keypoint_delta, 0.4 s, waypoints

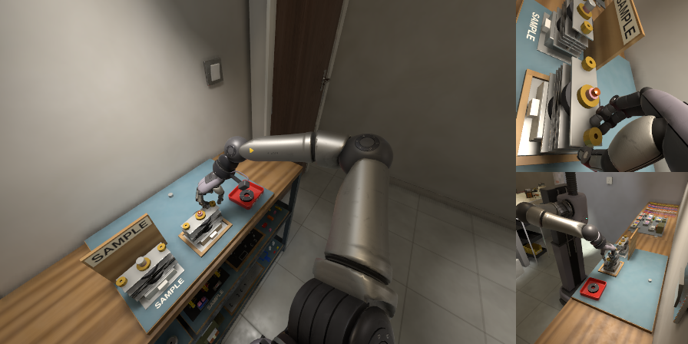R -142 463 369, 2 100 0, -97 2 -26, 24, tips 12 21 104, 20 58 105, 5 58 105, -8 34 53. Base. Camera 584, 0 67 74, 100 0 0

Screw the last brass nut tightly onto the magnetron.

R499500499470500536525499466t500500500i500499500m500500500r500500501 B499500500
